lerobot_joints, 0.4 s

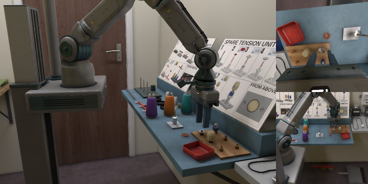R joints 33 48 1 93 -2 40 -40, 535 -291 58, -1 1 -100, -17 98 1, 38. Torso joints 556. Base. Camera 255 -1034 365, 7 97 -25, 100 -7 -1
{"j1.pos": 32.5, "j2.pos": 48.4, "j3.pos": 1.4, "j4.pos": 92.6, "j5.pos": -1.6, "j6.pos": 39.5, "j7.pos": -40.3, "grip.pos": 34, "t1.pos": 556.1, "forward.pos": 0.0, "left.pos": 0.0, "turn_left.pos": 0.0}

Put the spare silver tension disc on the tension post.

{"j1.pos": 32.5, "j2.pos": 49.7, "j3.pos": 1.4, "j4.pos": 92.4, "j5.pos": -1.6, "j6.pos": 38.3, "j7.pos": -40.2, "grip.pos": 34, "t1.pos": 556.1, "forward.pos": 0.0, "left.pos": 0.0, "turn_left.pos": 0.0}
